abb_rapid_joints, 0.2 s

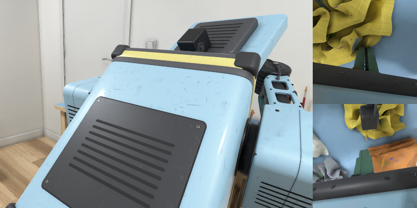R joints 156 -4 -85 60 100 -101 -25, 588 64 911, 17 0 -98, 98 1 17, 0. L joints 140 33 -84 79 95 -101 -74, 632 211 794, 0 0 -100, -86 51 0, 4. Torso joints 160. Base. Camera -307 -187 1058, 85 48 -23, 51 -86 9
T_ROB_R: MoveAbsJ [155.6,-4.2,-84.6,60.0,100.1,-100.7,-24.9], vmax, fine, tool0;
T_ROB_R: g_MoveTo 0.0;
T_ROB_L: MoveAbsJ [139.8,33.4,-83.9,79.5,94.9,-101.4,-74.0], vmax, fine, tool0;
T_ROB_L: g_MoveTo 4.1;
Set_torso [160.3];
Set_base [0.0,0.0,0.0];

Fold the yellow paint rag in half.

T_ROB_R: MoveAbsJ [155.6,-4.3,-84.6,59.8,100.1,-100.7,-25.0], vmax, fine, tool0;
T_ROB_L: MoveAbsJ [139.6,33.6,-83.9,79.8,94.7,-101.0,-74.4], vmax, fine, tool0;
T_ROB_L: g_MoveTo 0.0;
